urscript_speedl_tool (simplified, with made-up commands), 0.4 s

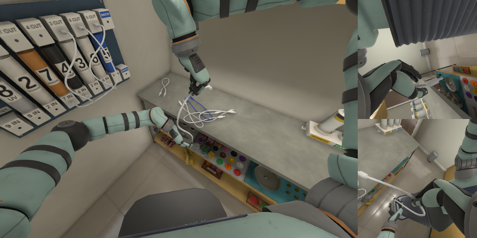R 42 225 302, -17 96 23, 70 28 -65, 0, tips 11 38 105, 14 44 106, 5 38 53. L 50 517 301, 74 64 22, -34 6 94, 25, tips 13 -20 105, 17 -58 106, 3 -59 105. Base. Head -8 48. Camera 1491, 0 76 65, 100 0 0

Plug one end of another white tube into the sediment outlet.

right: speedl(in_tool([0.001, 0.000, 0.000, 0.00, 0.00, 0.00]), a=5)
right: rq_move(255)
right: set_thumb([0.000, 0.000, 0.000])
right: set_index([0.000, 0.000, 0.000])
right: set_middle([0.000, 0.000, 0.000])
left: speedl(in_tool([-0.001, -0.001, 0.006, 0.00, 0.00, 0.00]), a=5)
left: rq_move(175)
left: set_thumb([0.000, 0.000, 0.000])
left: set_index([0.000, 0.000, 0.000])
left: set_middle([0.000, 0.000, 0.000])
set_base([0.000, 0.000, 0.000])
set_head([0.00, 0.00])
